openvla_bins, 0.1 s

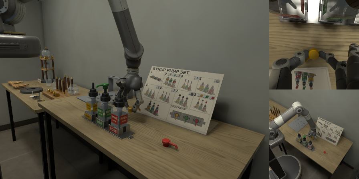R -20 90 930, -6 96 26, -71 -23 67, 25, tips 0 -26 175, 30 106 171, 0 22 178, -30 99 175. Base. Camera 381, 3 -97 -23

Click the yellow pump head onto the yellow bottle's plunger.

138 112 125 126 132 129 18 128 128 128 128 128 128 128 130 128 128 128 128 128 128 128
